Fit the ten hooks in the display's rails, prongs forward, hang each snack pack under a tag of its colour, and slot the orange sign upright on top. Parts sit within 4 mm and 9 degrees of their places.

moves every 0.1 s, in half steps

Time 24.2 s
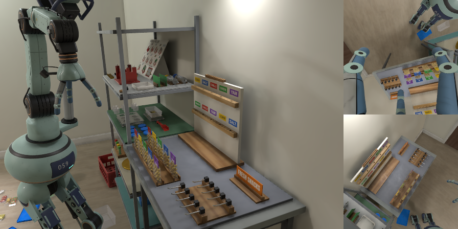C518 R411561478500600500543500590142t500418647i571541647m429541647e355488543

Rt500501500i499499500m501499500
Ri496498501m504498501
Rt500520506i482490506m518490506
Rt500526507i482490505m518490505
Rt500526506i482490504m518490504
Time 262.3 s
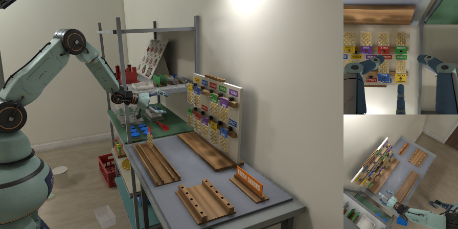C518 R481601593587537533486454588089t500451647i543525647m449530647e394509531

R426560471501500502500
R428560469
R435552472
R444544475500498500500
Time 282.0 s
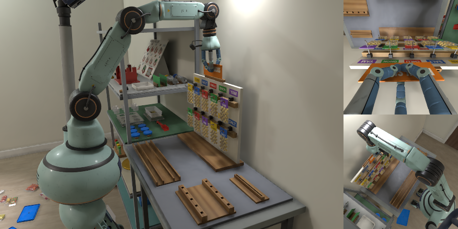C518 R545545560508600503514496599000t500493646i506503646m491505646e459492524

R522490575m517488488
R518496558
R513500544
R507500524m518489488
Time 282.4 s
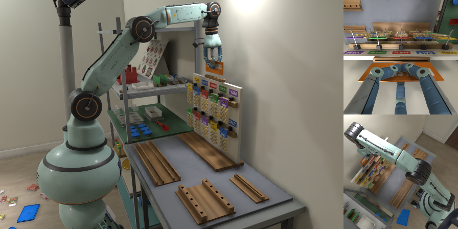C518 R548545572508600503514496599000t500493646i506503646m491505646e467500532

hold
hold
hold
R500502500
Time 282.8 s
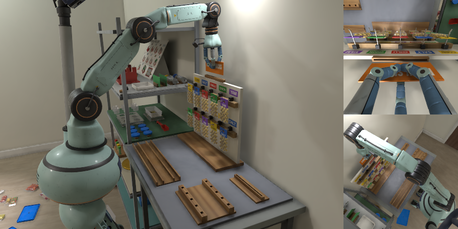C518 R548545572508600503514496599000t500493646i506503646m491505646e468501532

R502506499
R502508499500502500500
R502510499
R502510499499502503500
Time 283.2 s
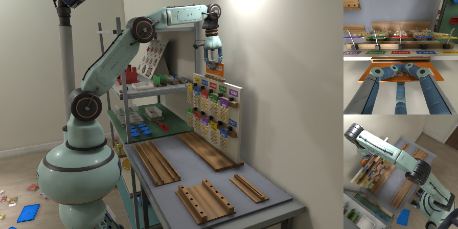C518 R548546572508600503515496599000t500493646i506503646m491505646e468501532

R502510499499502503500
R502512499
R500512500
R500510500
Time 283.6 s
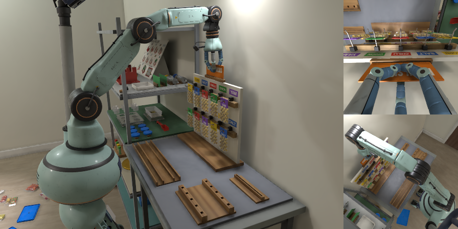C518 R549549572507600503515496599000t500493646i506503646m491505646e468501532

R500510500
R500510500
R500512500
R500512500
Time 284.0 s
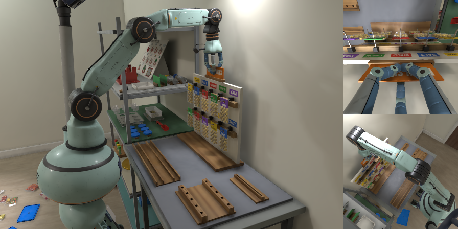C518 R549551572506600503515496599000t500493646i506503646m491505646e468501532

R500510500
R500508500
R497506499
hold
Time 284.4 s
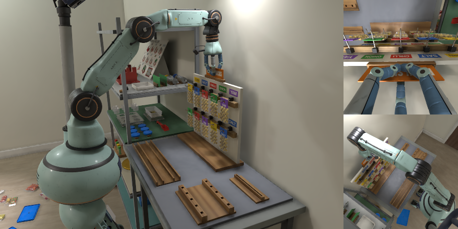C518 R548553571507600503515496599000t500493646i506503646m491505646e467500532

R500500500
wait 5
Rt500512493i485492489m515490489
Rt500510495i488494492m512492492
Rt500508496i490495494m510493494
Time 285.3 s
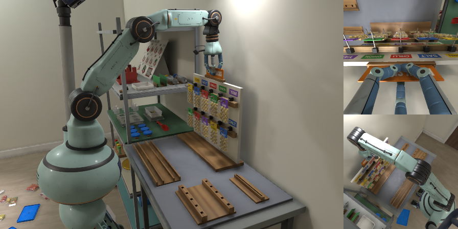C518 R548553571507600503515496599001t500493646i506503646m491505647e467500532

Rt500506497i492496496m508494496
Rt500505497i493497496m507495496
Rt500505498i494497497m506495497
Rt500503499i496498498m504496498
Rt500501499i499499499m502499499
Rt500499500i501501500m499501500
Rt500497500i503502500m498502500
Rt500495500i504503500m496502500
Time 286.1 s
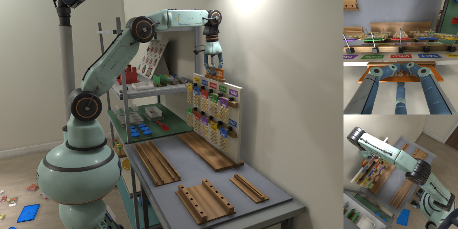C518 R548553571507600503515496599006t500490646i508504646m488507647e467500532

Rt500489500i509505500m491505499
Ri508505500m494503499
Rt500494500
Rm499500500
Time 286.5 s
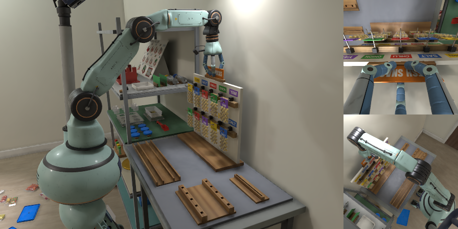C518 R548553571507600503515496599023t500480646i516509646m482510646e467500532

Rm501500500
hold
hold
hold
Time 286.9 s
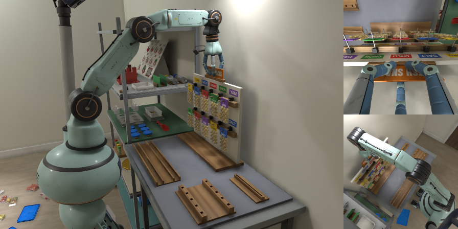C518 R548553571507600503515496599023t500480646i517509646m483510646e467500532

hold
hold
hold
hold
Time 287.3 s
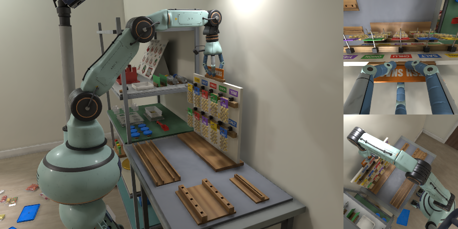C518 R548553571507600503515496599023t500480646i517509646m483510646e467500532

hold
R500478500t500490500i509505500m491505500
R498456501t500478500i519511500m481511500
R494448499t500473500i524514500m476514500
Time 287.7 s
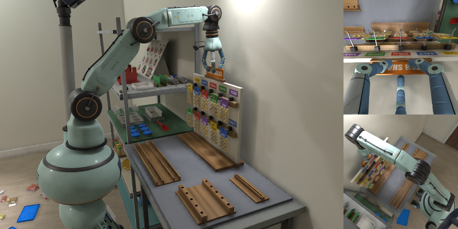C518 R548547572507600503515496599051t500465647i528516646m472517647e468501532

R489450495i518511500m482510500
R479462490501500497500
R469474487503500493500
R460484484503500491500
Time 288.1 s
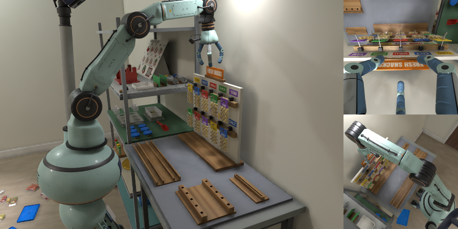C518 R543539569510599504515494599081t500451647i542524646m458524646e463496530

R457492483505500489500
R454500483505500487500
R453506481504500485500
R453510481506500484500
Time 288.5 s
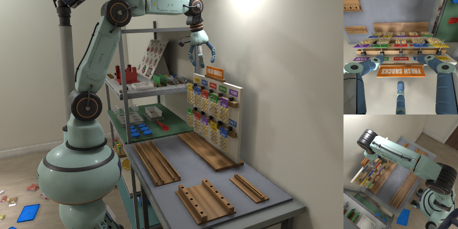C518 R533540566521598508514489598081t500451647i542524646m458524646e446484522

R454514483508500483500
R451520482506500481500
R448524480508500480500
R446528479508500480500
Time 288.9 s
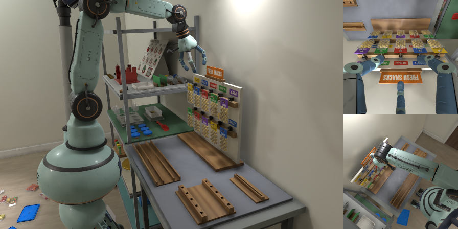C518 R523545562535593514512481597081t500451647i542524646m458524646e428477514

R445530477508500483500
R446530479506500484500
R448530480505500487500
R451524482504500492500
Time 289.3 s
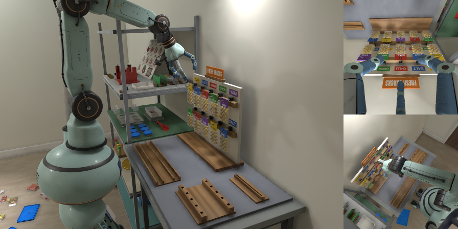C518 R512551557546587518510475596081t500451647i542524646m458524646e413475505

R460518484502500496500
R479510490
R493504497
hold
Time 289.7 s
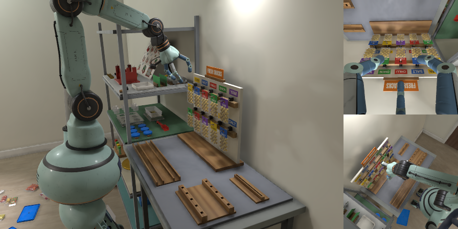C518 R508553556547587518509475596081t500451647i542524646m458524646e407475502

hold
hold
hold
hold
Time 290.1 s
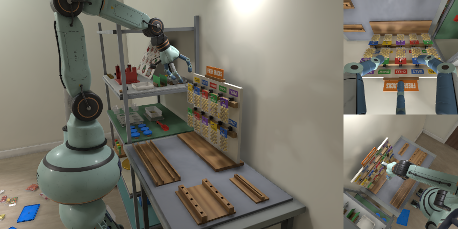C518 R508553556546587518509475596081t500451647i542524646m458524646e408475502

hold
hold
hold
hold
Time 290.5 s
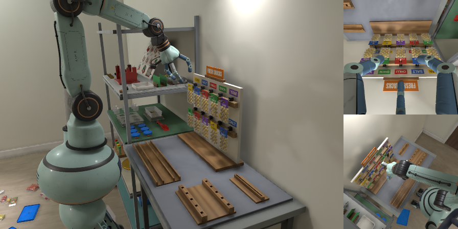C518 R508553556546587518509475596081t500451647i542524646m458524646e408475502

done
